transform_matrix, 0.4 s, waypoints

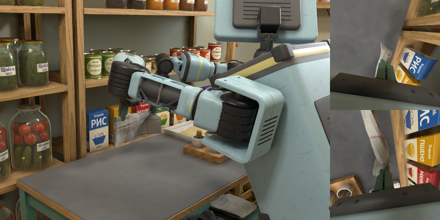R 653 -90 172, 26 0 -97, 97 0 26, 2. L 652 90 174, 26 0 -97, 97 -1 26, 2. Base. Camera -409 1067 575, 63 -73 -25, -75 -66 3
right matrix: -0.005 0.966 0.258 0.653 1.000 0.004 0.002 -0.090 0.000 0.258 -0.966 0.172; gripper: 0.002
left matrix: 0.007 0.965 0.261 0.652 1.000 -0.006 -0.003 0.090 -0.001 0.261 -0.965 0.174; gripper: 0.002
base: 0.000 0.000 0.000

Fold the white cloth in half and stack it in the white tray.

right matrix: -0.004 0.966 0.258 0.653 1.000 0.004 0.000 -0.090 -0.001 0.258 -0.966 0.171; gripper: 0.000
left matrix: 0.007 0.965 0.262 0.652 1.000 -0.006 -0.002 0.090 0.000 0.262 -0.965 0.174; gripper: 0.003
base: 0.008 -0.072 0.000
